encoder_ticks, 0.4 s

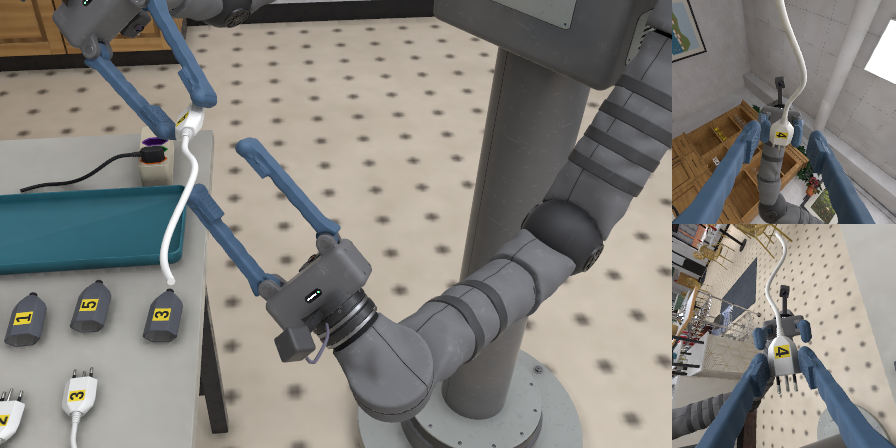R joints 64 17 -30 74 -122 113 -36, 614 -7 306, -8 84 -53, 67 -35 -65, 34. L joints 27 -3 8 74 -87 92 -58, 616 70 268, 20 -76 62, -68 35 65, 56. Camera 875 549 658, -49 -59 -64, -77 63 0
2778,2237,1707,2891,655,3331,1643,34,2357,2010,2136,2889,1059,3093,1383,56

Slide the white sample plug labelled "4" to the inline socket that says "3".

2778,2238,1708,2892,656,3331,1643,0,2367,1989,2130,2897,1051,3064,1406,51
